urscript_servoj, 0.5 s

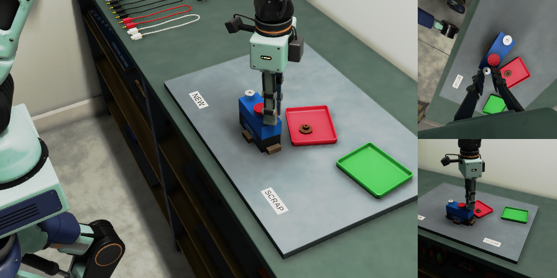R joints 16 28 -1 96 1 57 30, 516 -149 116, 0 0 -100, 74 67 0, 20. Torso joints 283. Base. Camera 78 -808 761, 31 68 -67, 88 -47 -7
servoj([0.2866, 0.4839, -0.0147, 1.6691, 0.0107, 0.9894, 0.5314])
rq_move(217)
set_torso([0.283])
set_base([0.000, 0.000, 0.0000])

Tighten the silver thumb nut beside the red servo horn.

servoj([0.1240, 0.4796, -0.2351, 1.6956, 0.1320, 0.9795, 1.4130])
rq_move(228)
set_base([0.000, 0.000, -0.0001])
